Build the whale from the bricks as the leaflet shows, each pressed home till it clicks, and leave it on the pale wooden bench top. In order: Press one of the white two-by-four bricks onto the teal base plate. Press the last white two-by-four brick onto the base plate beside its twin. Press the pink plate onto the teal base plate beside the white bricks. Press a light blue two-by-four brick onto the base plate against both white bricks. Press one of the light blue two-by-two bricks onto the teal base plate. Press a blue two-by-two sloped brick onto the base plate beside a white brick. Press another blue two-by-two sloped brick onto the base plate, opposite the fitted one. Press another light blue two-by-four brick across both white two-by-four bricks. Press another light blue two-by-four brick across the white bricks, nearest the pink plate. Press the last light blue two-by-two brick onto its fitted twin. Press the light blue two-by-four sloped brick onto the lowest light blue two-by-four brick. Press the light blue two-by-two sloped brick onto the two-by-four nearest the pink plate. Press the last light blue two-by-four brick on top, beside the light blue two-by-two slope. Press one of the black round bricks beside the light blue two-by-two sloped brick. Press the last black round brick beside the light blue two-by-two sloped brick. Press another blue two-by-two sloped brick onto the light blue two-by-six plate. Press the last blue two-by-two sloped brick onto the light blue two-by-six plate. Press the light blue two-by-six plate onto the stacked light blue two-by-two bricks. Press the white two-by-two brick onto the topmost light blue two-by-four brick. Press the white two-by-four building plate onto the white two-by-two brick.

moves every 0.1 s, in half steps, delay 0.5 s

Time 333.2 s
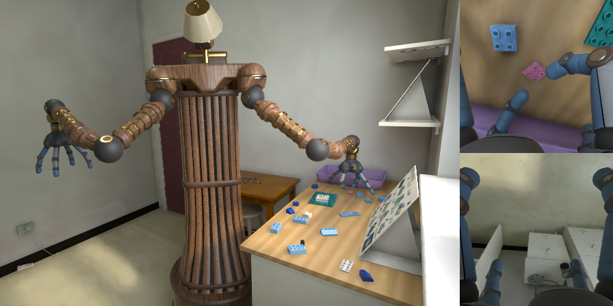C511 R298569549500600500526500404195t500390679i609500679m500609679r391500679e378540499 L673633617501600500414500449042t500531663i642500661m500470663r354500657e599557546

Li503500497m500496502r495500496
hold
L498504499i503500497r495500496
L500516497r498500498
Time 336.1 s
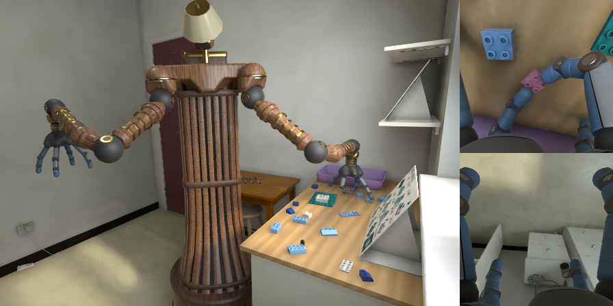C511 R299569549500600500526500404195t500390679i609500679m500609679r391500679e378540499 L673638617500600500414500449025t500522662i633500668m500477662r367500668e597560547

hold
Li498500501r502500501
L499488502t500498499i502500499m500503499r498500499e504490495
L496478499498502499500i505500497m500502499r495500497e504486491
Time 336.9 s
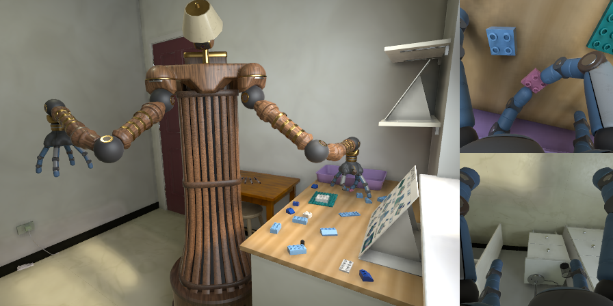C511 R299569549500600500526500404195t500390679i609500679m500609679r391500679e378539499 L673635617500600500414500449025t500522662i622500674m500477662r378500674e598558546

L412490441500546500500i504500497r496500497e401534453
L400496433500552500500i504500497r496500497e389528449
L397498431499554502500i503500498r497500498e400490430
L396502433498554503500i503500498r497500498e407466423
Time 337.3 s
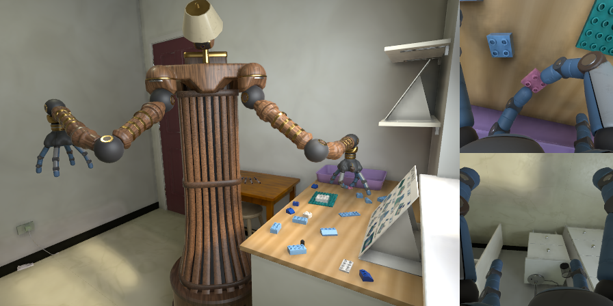C511 R299569549500600500526500404195t500390679i609500679m500609679r391500679e378540499 L668630613501600500409501458025t500522662i630500670m500477663r370500670e591559541

L399506432498554503500e401470436
L403508436500552503500e398470444
L414508441500546503500i501500499r499500499e400480460
L427508450499538504500e406496480
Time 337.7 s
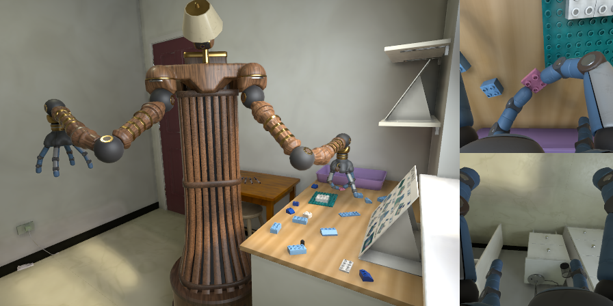C511 R298569549500600500526500404195t500390679i609500679m500609679r391500679e378540499 L648628600501600500400501493025t500522663i635500666m500477662r365500666e569563528

L450510467499526504500e431502493
L470510481499516502500e458502497
L487506491499508502500
hold
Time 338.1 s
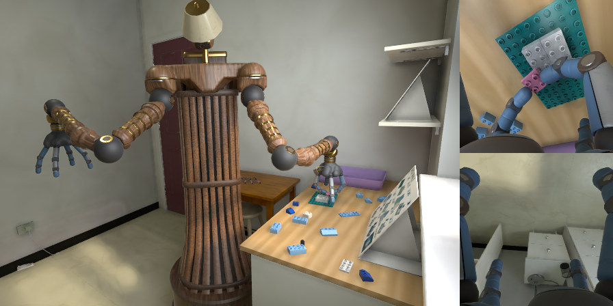C511 R298569549500600500526500404195t500390679i609500679m500609679r391500679e378540499 L626629585501600499406502533025t500522663i637500665m500477662r363500665e546558517

hold
hold
hold
hold
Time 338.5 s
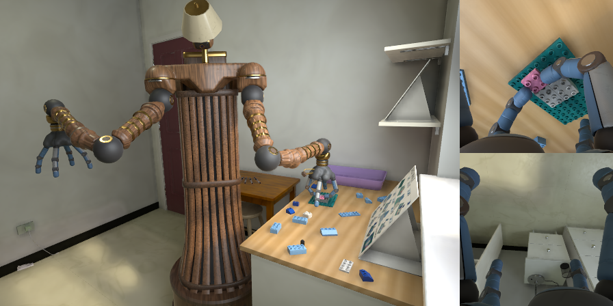C511 R298569549500600500526500404195t500390679i609500679m500609679r391500679e378540499 L616631579501600499413501550025t500522663i638500664m500477662r362500664e534559516

L502502501
L503502502
hold
hold
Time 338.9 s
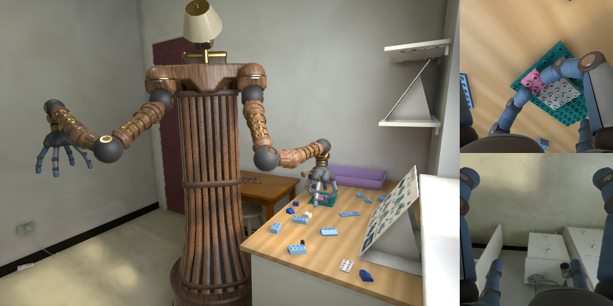C511 R298569549500600500526500404195t500390679i609500679m500609679r391500679e378540499 L616631578500600499413500550025t500522663i638500664m500477662r362500664e535559516

hold
L502504504
L503508507500502500500
L503518510
L503526507
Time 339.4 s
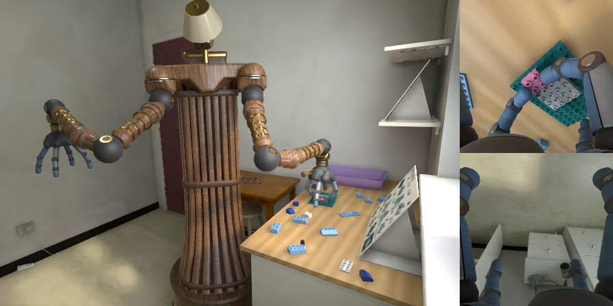C511 R298569549500600500526500404195t500390679i609500679m500609679r391500679e378540499 L616631578500600499413500550025t500522663i638500664m500477662r362500664e535559516

L502522504
L500514503
L500508503
L502506501
L502506501
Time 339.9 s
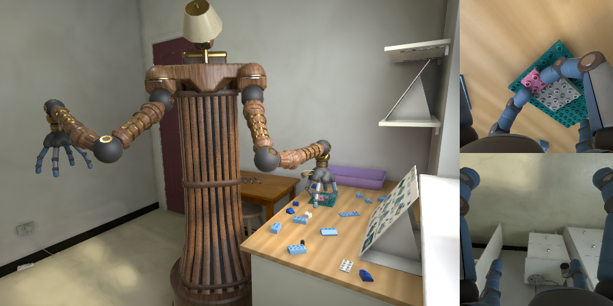C511 R298569549500600500526500404195t500390679i609500679m500609679r391500679e378540499 L617635580500600499414500550025t500522663i638500664m500477662r362500664e535561517

hold
hold
Lm500501500
L502498501
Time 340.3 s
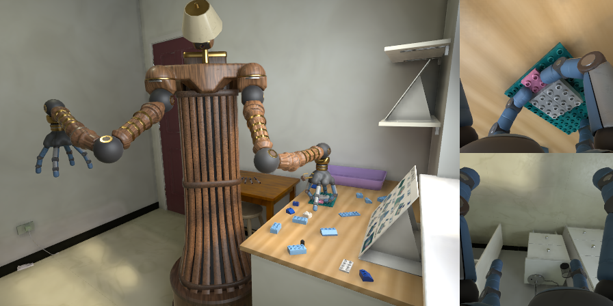C511 R298569549500600500526500404195t500390679i609500679m500609679r391500679e378540499 L617637580500600499414500550025t500522663i638500664m500477662r362500664e535561518

Lt500501500m500499500
Lt500502500m500498500
L500498503t500503500m500497500
L500496503t500505500i503500497m500496500r497500497
L502490501i506500496r494500496
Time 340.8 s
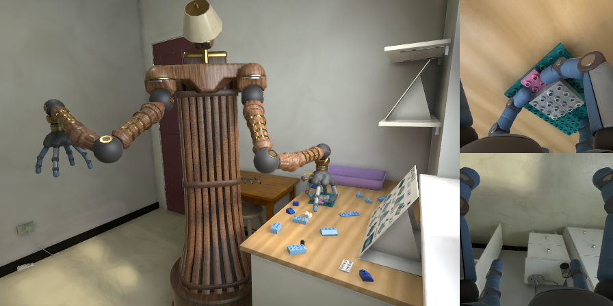C511 R298569549500600500526500404195t500390679i609500679m500609679r391500679e378540499 L617637580500600499414500550025t500522663i638500664m500477663r362500664e535561518

L502486501t500503500i506500495r494500495
L500490503i505500496r495500496
L500496503
hold
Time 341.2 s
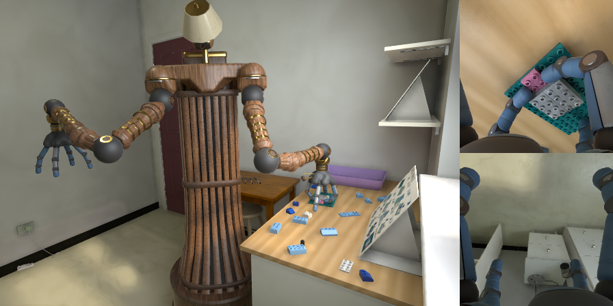C511 R298569549500600500526500404195t500390679i609500679m500609679r391500679e378540499 L617637580500600499414500550031t500525663i638500664m500474662r362500664e535561518

Lt500497500i501500499m500502500r499500499
Lt500492500m500508500
Lt500488500m500511500
Lt500488500m500512500
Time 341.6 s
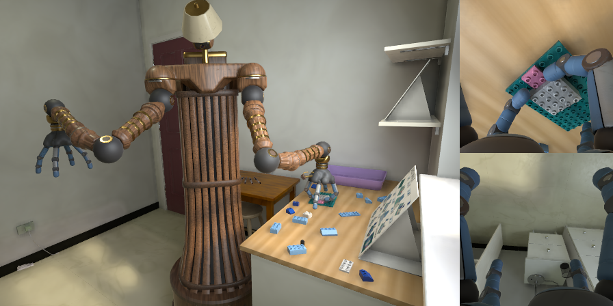C511 R298569549500600500526500404195t500390679i609500679m500609679r391500679e378540499 L617634580500600499414500550036t500528663i645500658m500472662r355500658e535561517

Lt500499499m500501499
Lt500499499i498500502m500502499r502500502
Lt500497500i501500500m500504500r499500500
Lt500498500i499500501m500502500r501500501
Li498500502r502500502
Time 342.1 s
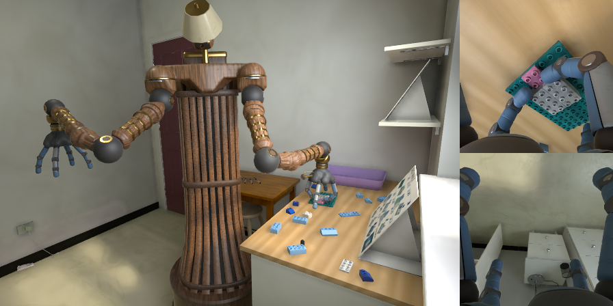C511 R298569549500600500526500404195t500390679i609500679m500609679r391500679e378540499 L617634580500600499414500550018t500518663i646500658m500480663r354500658e535561517

Lt500499500i500500499m500502500r500500499
Lt500499500i502500498m500501500r498500498
Li502500498r498500498
Li502500498r498500498
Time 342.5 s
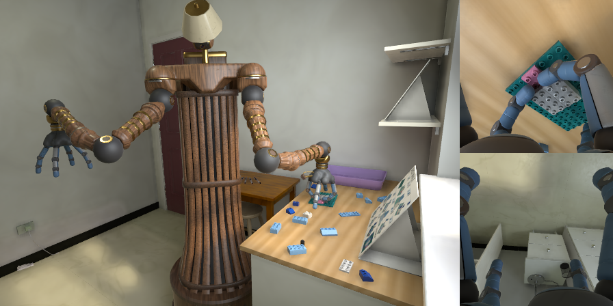C511 R298569549500600500526500404195t500390679i609500679m500609679r391500679e378540499 L617634580500600499414500550009t500514663i646500658m500485663r354500658e535561517

Li504500496r496500496
Li503500497r497500497
Li503500497r497500497
hold
Li503500497r497500497
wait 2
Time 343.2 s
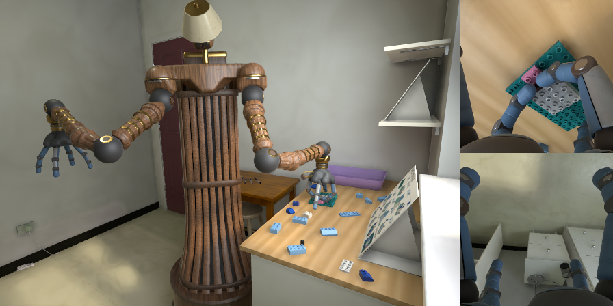C511 R298569549500600500526500404195t500390679i609500679m500609679r391500679e378540499 L617634580500600499414500550008t500513662i640500663m500486662r360500663e535561517

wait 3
L500500500
L500502500
hold
hold
L500500500
L500502500
L502506501
L502508501
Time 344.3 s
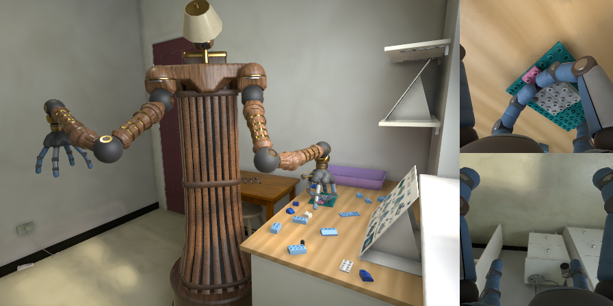C511 R298569549500600500526500404195t500390679i609500679m500609679r391500679e378540499 L617635580500600499414500550008t500513662i638500664m500486662r362500664e535561517

L502510501
L502512501
L500514503m500500501
L500514503
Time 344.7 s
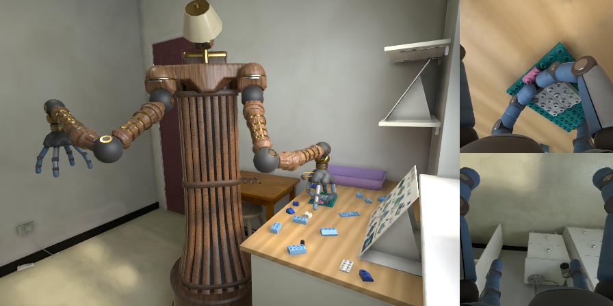C511 R298569549500600500526500404195t500390679i609500679m500609679r391500679e378540499 L617635579500600499414500550008t500513662i638500664m500486662r362500664e535561517

L502516501
L502518501e501498498
L502518501
hold
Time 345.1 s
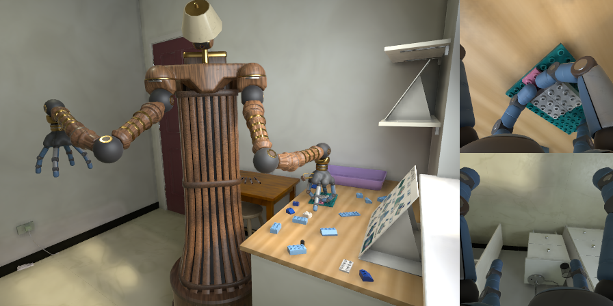C511 R298569549500600500526500404195t500390679i609500679m500609679r391500679e378540499 L617637579500600499414500550005t500512661i638500664m500487661r362500664e534562518

hold
L502502501i505500496r495500496
L502488501t500504504m500495504
L502480501t500506503i505500496m500494503r495500496
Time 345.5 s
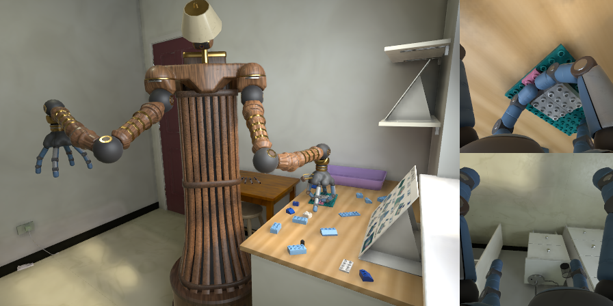C511 R298569549500600500526500404195t500390679i609500679m500609679r391500679e378540499 L617637579500600500414501550002t500511659i638500664m500489659r362500664e535561517

L500474503t500506501i505500496m500494501r495500496
L499474502
L496474499500498500500i503500497m500497500r497500497
L485472489500490500500t500501500
L473468476500480500500t500503500i503500497m500497500r497500497
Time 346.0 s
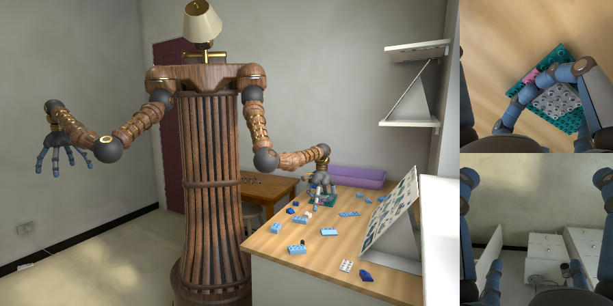C511 R298569548500600500526500404195t500390679i609500679m500609679r391500679e378540499 L617636579500600499414500550008t500514662i642500661m500486662r358500661e535561517

L454472455499470502500t500508500m500492500r496500496e449434458
L434478441500458503500t500513500i504500496m500487500e426416452
L419484427502448501500t500514504m500483506e402402454
L411490419502442501500t500518514m500481514e389392462
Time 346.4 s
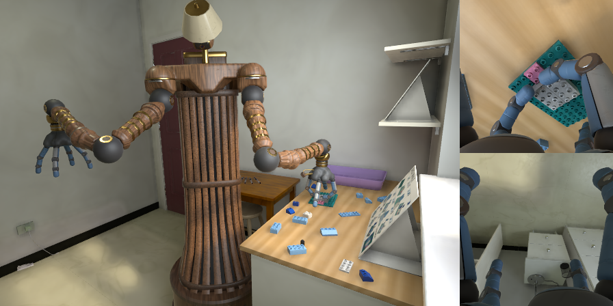C511 R298569549500600500526500404195t500390679i609500679m500609679r391500679e378540499 L616630579500600500413500549018t500519663i643500660m500481663r357500660e534558515

L407496416499442502500t500516515m500487513e390388475
L407500416499442502500m500489510e394384486
L410502416500440503500t500505504e403382494
L410504416502440501500e414386507
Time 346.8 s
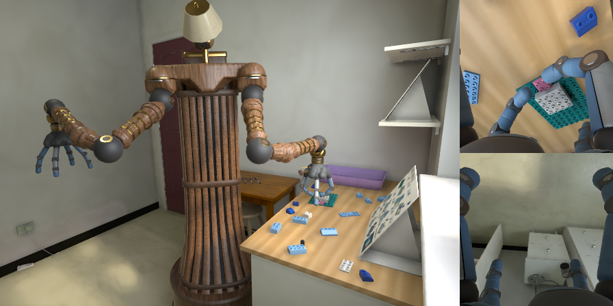C511 R298569549500600500526500404195t500390679i609500679m500609679r391500679e378540499 L604624568500600500403500523037t500529663i643500660m500472662r357500660e518541506

L409508415502442501500e422386513
L407508416499442502500e437390516
L409508417499440502500
L413510418500442500500
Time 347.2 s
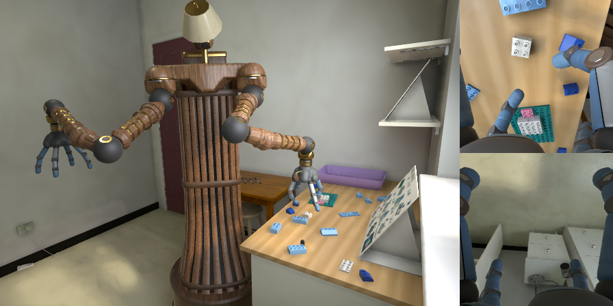C511 R298569549500600500526500404195t500390679i609500679m500609679r391500679e378540499 L583623549500600499402500478073t500547678i643500660m500454677r357500660e495516502

L424510428500450500500e442460532
L437508440499458502500e424504541
L456508461499472502500e437526536
L474508479499484502500e457526526
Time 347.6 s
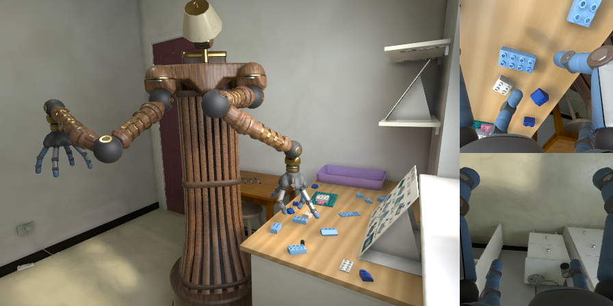C511 R298569548500600500526500404195t500390679i609500679m500609679r391500679e379539499 L562625530500600500422500437076t500548679i643500660m500453679r357500660e481492506

L490506493499492502500e478520514
L501500498e491510506
Le496504502
hold
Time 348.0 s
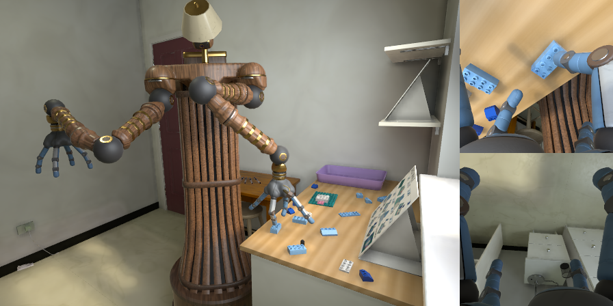C511 R298569548500600500526500404195t500390679i609500679m500609679r391500679e379539499 L546627515500600500449500414076t500548679i643500660m500453679r357500660e468488514

L500502503
L500512503500500500500e496516502
L503522502e490538507
L504526501e483550513
